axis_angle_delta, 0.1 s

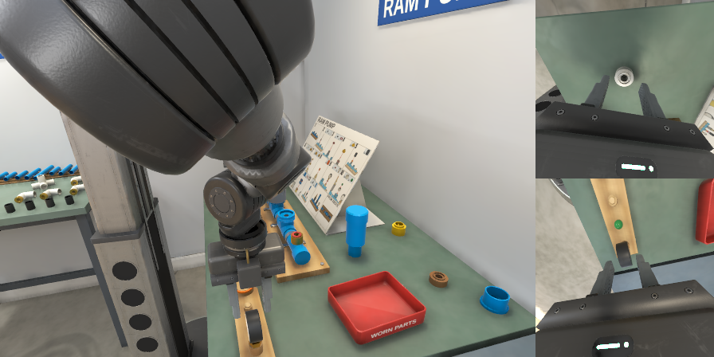R 207 -393 113, 0 0 -100, 100 8 0, 40. L 204 285 48, 0 0 -100, 98 -20 0, 53. Base. Camera 216 -767 491, 8 92 -38, 99 -11 -6

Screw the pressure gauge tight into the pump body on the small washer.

right position: 0.0 0.0 -2.6; rotation: 0.01 -0.02 1.00 0.9
left position: 0.0 0.0 0.0
base: 0.0 0.0 0.0
